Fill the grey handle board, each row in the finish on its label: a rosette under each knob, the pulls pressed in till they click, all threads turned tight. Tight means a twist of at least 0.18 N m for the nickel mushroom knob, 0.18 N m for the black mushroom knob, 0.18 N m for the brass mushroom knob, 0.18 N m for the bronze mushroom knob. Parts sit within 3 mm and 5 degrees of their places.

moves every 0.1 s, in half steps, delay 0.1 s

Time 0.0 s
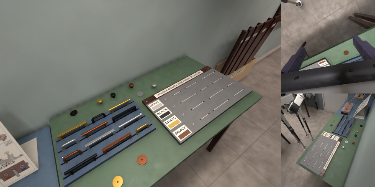C545 R527573241500600500403500474110e593540299

hold
B503501502
B512504507
B523509514
B535513520
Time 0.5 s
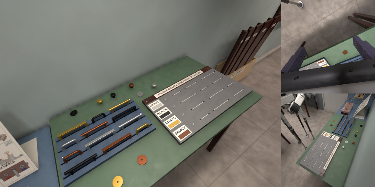C545 R525573242500600500404500473110e590540301

B544517526
B552520530
B557523533
B559524535
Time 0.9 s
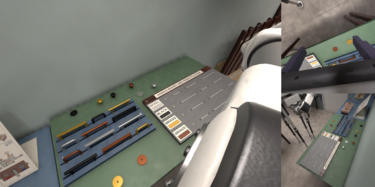C545 R505573252500600500406500465110e568540313

B559524536
B557522534
B553520531
B546518527
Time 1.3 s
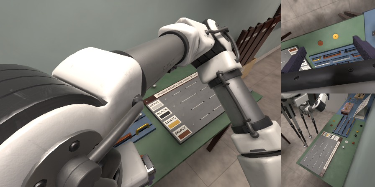C545 R479574261500600500410500456110e535540329

B538515523
B528511517
B516506510
hold
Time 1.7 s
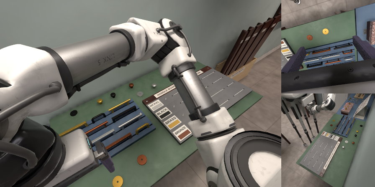C545 R463574265500600500413500450110e513540337

hold
hold
hold
hold
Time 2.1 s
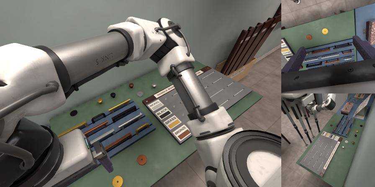C545 R463573265500600500413500450110e511540338

hold
R501504516
R500516534500500500460
R501542546500498500460
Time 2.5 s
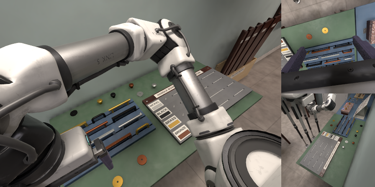C545 R463574267500600500414500450110e512541338

R500566547500494500460
R498586542500492500500
R498598533500490500500
R499602522500488500460
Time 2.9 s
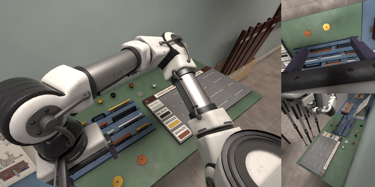C545 R463590277500600500416500446092e517552345

R501604516500488500470
R501604512500488500500
R500604509499488502500
R499604506499488502500
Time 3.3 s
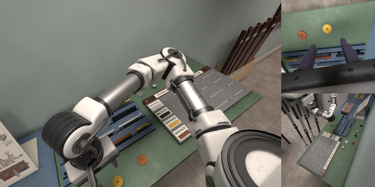C545 R463613280500600500421500438054e519566350

R498602504500488500500
R498598504502488501500
R499590502502488501500
R500568500500490500500
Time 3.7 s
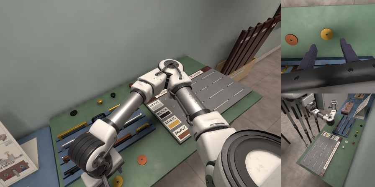C545 R463635281500600500427500431054e520578351

R500544500500492500500
R500520500
R500506500
hold
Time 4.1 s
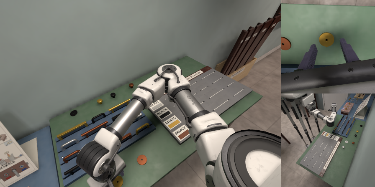C545 R463644281500600500431500428054e520583352

hold
R503510504
R503522506
R503532506
R501534503
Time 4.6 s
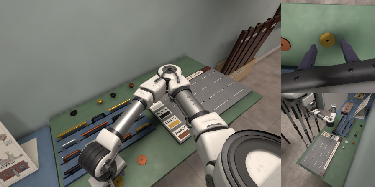C545 R464646282500600500431500428054e521584352

R502528501
R500518500
R500508500
hold
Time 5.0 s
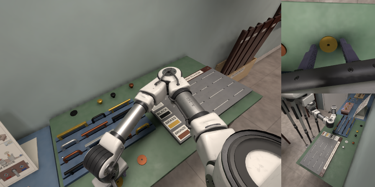C545 R464652282500600500431500428054e521587352

R500500500
R500500500500500500460
R500500500500500500460
R500500500500500500460
hold
R500500500500500500460
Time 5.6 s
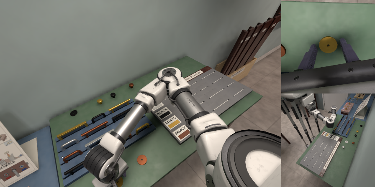C545 R464652282500600500431500428051e521587352

R500500500500500500490
R500500500500500500490
R500500500500500500490
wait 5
R500482500
R503460504
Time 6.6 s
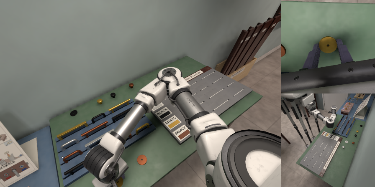C545 R464652282500600500431500428040e521587352

R508436515
R518424530500502500500
R530432554500504500500
R540450578500504500500e605486510
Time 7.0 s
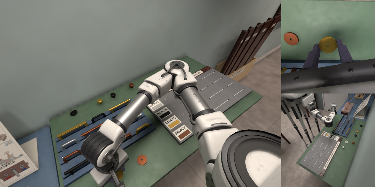C545 R467638287500600500430500429040e526580353

R547472591500504500500
R552490593500504500500
R556498591501504498500
R561498589501506498500
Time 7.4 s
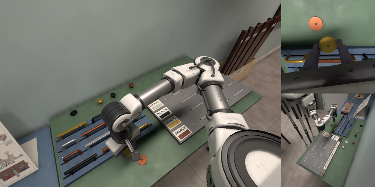C545 R478633306499600499428499431040e552579354

R569500584
R576500579502504501500
R580500572503506499500
R584500567501506498500
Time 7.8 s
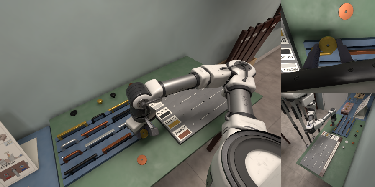C545 R494633324499600500425500433040e579581346

R588500560
R592500558500504500500
R594500554500506500500
R595500552501506498500
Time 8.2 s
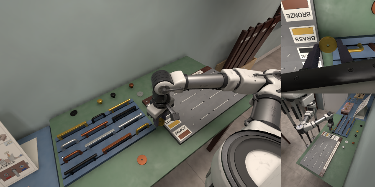C545 R513633337499600500423499436040e601583332

R595502552501504498500
R593506551501504498500
R586518548500504500500
R574532539500504500500e533524445
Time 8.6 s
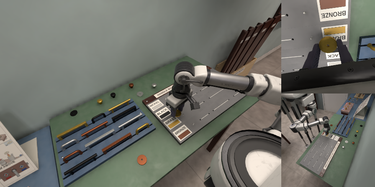C545 R534634348500600500421500439040e616584315

R545538526501504498500e516528470
R517536511501504498500e507520488
R502522501
hold
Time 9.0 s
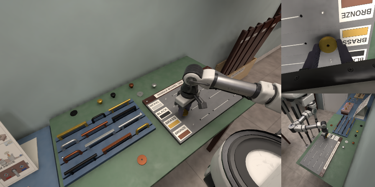C545 R543642352500600500419500441040e621590307

hold
hold
R499500502
R500504504
R500508504
